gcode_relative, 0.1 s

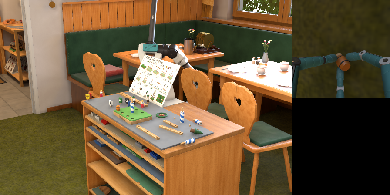R 489 -312 40, 36 16 -92, -89 -25 -39, 22, tips 0 -16 198, 17 8 199, -16 7 199. Base. Camera -3251 -504 1628, 93 15 -32, 16 -99 0

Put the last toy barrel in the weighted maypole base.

G91 G1 X-12.4 Y0.8 Z1.0 A-1.2 B4.4 C-0.2 S6.8
